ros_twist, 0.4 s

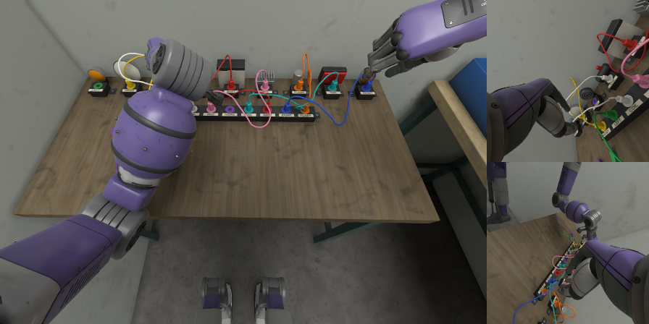R 457 -239 248, 41 4 -91, -14 99 -1, 14, tips 15 27 124, 15 68 126, 6 43 74, -10 40 66. L 552 204 154, 19 64 -75, -97 -1 -25, 14, tips 15 -27 124, 15 -67 125, 6 -43 74, -10 -40 66. Base. Head 0 62. Camera 155 0 482, 47 0 -88, 0 -100 0

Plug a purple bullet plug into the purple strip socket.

right_twist: {linear: {x: 0.000, y: 0.000, z: 0.000}, angular: {x: 0.00, y: 0.00, z: 0.00}}
right_gripper: {position: 0.013}
right_thumb: {thumb_x: 0.000, thumb_y: 0.000, thumb_z: 0.000}
right_index: {index_x: 0.000, index_y: 0.000, index_z: 0.000}
right_middle: {middle_x: 0.000, middle_y: 0.000, middle_z: 0.000}
right_ring: {ring_x: 0.000, ring_y: 0.000, ring_z: 0.000}
left_twist: {linear: {x: -0.028, y: 0.036, z: 0.039}, angular: {x: -0.45, y: -0.17, z: 0.51}}
left_gripper: {position: 0.014}
left_thumb: {thumb_x: 0.000, thumb_y: 0.000, thumb_z: 0.000}
left_index: {index_x: 0.000, index_y: 0.000, index_z: 0.000}
left_middle: {middle_x: 0.000, middle_y: 0.000, middle_z: 0.000}
left_ring: {ring_x: 0.000, ring_y: 0.000, ring_z: 0.000}
cmd_vel: {linear: {x: 0.000, y: 0.000}, angular: {z: 0.000}}
head: {pan: 0.00, tilt: 0.00}
